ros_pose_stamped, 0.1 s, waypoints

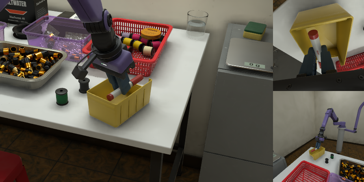R 569 278 85, 35 16 -92, -42 91 0, 16. Camera 212 -437 567, 42 74 -53, 88 -47 3
pose: {position: {x: 0.5694, y: 0.2780, z: 0.0846}, orientation: {x: -0.209, y: 0.958, z: 0.041, w: 0.191}}
gripper: {position: 0.0157}

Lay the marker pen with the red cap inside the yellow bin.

pose: {position: {x: 0.5687, y: 0.2778, z: 0.0481}, orientation: {x: -0.209, y: 0.958, z: 0.041, w: 0.192}}
gripper: {position: 0.0002}
